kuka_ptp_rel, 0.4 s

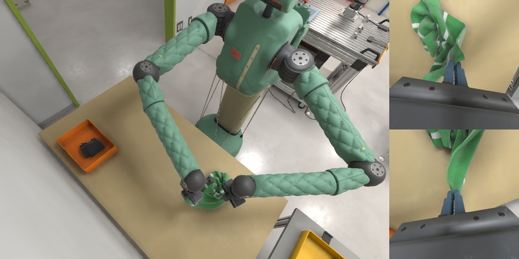R joints 88 1 -101 74 88 -74 -93, 814 261 960, 6 6 -100, 23 97 8, 4. L joints 72 67 -83 113 -100 79 26, 699 391 960, 6 -6 -100, 33 94 -4, 4. Torso joints 751. Base. Camera 1015 335 1924, -44 -27 -86, -66 74 10

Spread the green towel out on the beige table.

R: PTP_REL {A1 4.64, A2 4.76, A3 1.84, A4 3.74, A5 -0.44, A6 -2.20, A7 12.54}
R: GRIP(5.9)
L: PTP_REL {A1 5.05, A2 -4.17, A3 2.64, A4 -1.85, A5 0.33, A6 4.36, A7 -10.40}
L: GRIP(0.0)
SET_torso({t1 0.9})
